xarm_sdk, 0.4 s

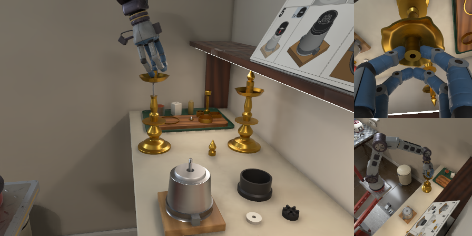R 644 -449 272, -14 -32 -93, 92 -39 -1, 17, tips 19 -16 146, 18 16 146, -18 5 142, -18 -6 142. Base. Camera -249 -338 426, 93 -18 -33, -19 -98 2
arm.set_servo_cartesian([644.0, -448.7, 272.0, -179.6, 20.8, 67.3])
arm.set_gripper_position(114)
arm.move_thumb(18.6, -16.5, 146.2)
arm.move_index(18.4, 16.4, 146.4)
arm.move_middle(-18.4, 5.4, 141.9)
arm.move_ring(-18.4, -5.5, 142.1)
base.move(0.0, 0.0, 0.0)

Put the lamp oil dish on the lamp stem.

arm.set_servo_cartesian([644.4, -448.9, 265.8, -179.6, 20.5, 67.3])
arm.set_gripper_position(13)
arm.move_thumb(18.6, 1.2, 138.5)
arm.move_index(18.4, -8.1, 134.8)
arm.move_middle(-18.4, -7.3, 134.8)
arm.move_ring(-18.4, 6.7, 135.6)
base.move(-0.2, 0.0, 0.0)
